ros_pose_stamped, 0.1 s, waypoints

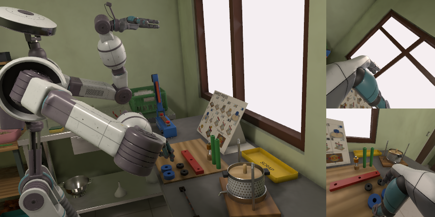R 493 -177 92, 29 19 -94, 56 -83 0, 45, tips 22 13 153, 21 103 155, 8 54 93. L 610 95 720, 71 -68 -17, -69 -72 3, 119, tips 21 14 152, 30 -130 154, 6 -130 154. Base. Camera 109 -1245 631, 35 90 -26, 92 -38 -11
right_pose: {position: {x: 0.4930, y: -0.1768, z: 0.0919}, orientation: {x: -0.941, y: -0.287, z: -0.170, w: 0.049}}
right_gripper: {position: 0.0449}
right_thumb: {thumb_x: 0.0216, thumb_y: 0.0131, thumb_z: 0.1531}
right_index: {index_x: 0.0211, index_y: 0.1026, index_z: 0.1548}
right_middle: {middle_x: 0.0085, middle_y: 0.0542, middle_z: 0.0928}
left_pose: {position: {x: 0.6099, y: 0.0949, z: 0.7204}, orientation: {x: 0.713, y: -0.277, z: 0.593, w: 0.249}}
left_gripper: {position: 0.1190}
left_thumb: {thumb_x: 0.0214, thumb_y: 0.0135, thumb_z: 0.1519}
left_index: {index_x: 0.0299, index_y: -0.1296, index_z: 0.1536}
left_middle: {middle_x: 0.0058, middle_y: -0.1301, middle_z: 0.1545}
base: {forward: 0.0000, left: 0.0000, turn_left: 0.000}

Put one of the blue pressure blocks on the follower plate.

right_pose: {position: {x: 0.4940, y: -0.1768, z: 0.0869}, orientation: {x: -0.941, y: -0.287, z: -0.174, w: 0.049}}
right_gripper: {position: 0.0447}
right_thumb: {thumb_x: 0.0214, thumb_y: 0.0136, thumb_z: 0.1531}
right_index: {index_x: 0.0212, index_y: 0.1028, index_z: 0.1549}
right_middle: {middle_x: 0.0085, middle_y: 0.0541, middle_z: 0.0921}
left_pose: {position: {x: 0.6102, y: 0.0947, z: 0.7205}, orientation: {x: 0.713, y: -0.277, z: 0.593, w: 0.249}}
left_index: {index_x: 0.0299, index_y: -0.1295, index_z: 0.1536}
left_middle: {middle_x: 0.0058, middle_y: -0.1300, middle_z: 0.1545}
base: {forward: -0.0007, left: 0.0002, turn_left: 0.000}
